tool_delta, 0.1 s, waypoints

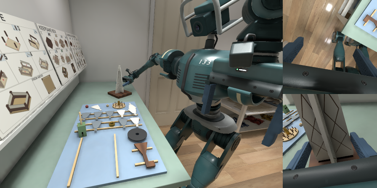R -182 330 1154, -64 29 -71, -74 0 67, 86. L 193 137 233, 0 100 0, -48 0 88, 110. Base. Camera 1209, 1 34 94, 100 -4 0

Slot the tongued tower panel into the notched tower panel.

R496500501500500500490 L500500500 B500500500
